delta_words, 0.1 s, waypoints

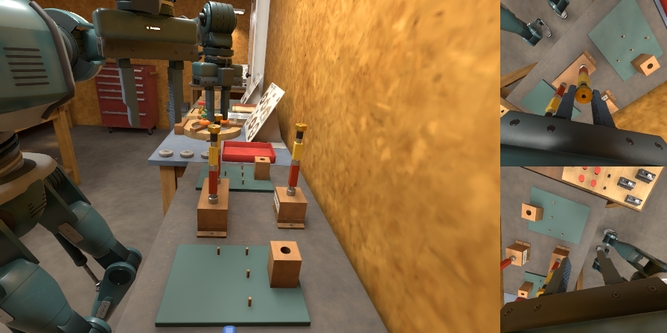R -126 86 351, 0 100 1, -83 1 -56, 46. L -72 143 626, 0 100 0, 79 0 61, 27. Base. Camera 1203, 3 40 92, 100 -7 0

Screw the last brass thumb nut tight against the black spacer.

R right 0 tipaway 0 L down 1 ccw 2 open 10 B500500500
